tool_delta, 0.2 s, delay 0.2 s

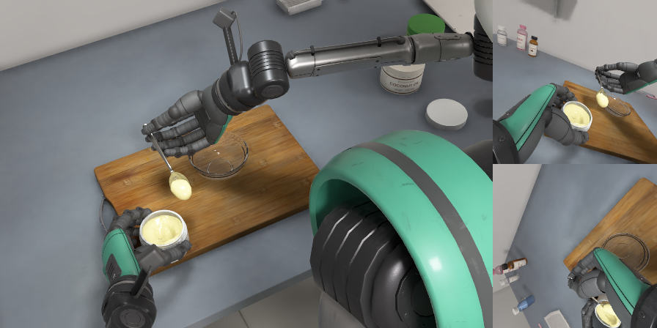R -171 680 683, -93 24 -28, 5 83 56, 0, tips 15 39 123, 20 52 125, 4 50 125, -12 47 121, -28 49 109. L -152 757 545, 48 50 72, 79 12 -60, 65, tips 15 -5 124, 21 -85 125, 4 -86 126, -12 -83 122, -27 -82 109. Camera 1570, -3 75 67, 100 3 0

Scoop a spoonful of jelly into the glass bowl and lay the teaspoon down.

R537500454497500467501t501517493i501488494m500496498r500498499l500500500 L500500500500500500485t500491500i500504500m500501500r500502500l500500500
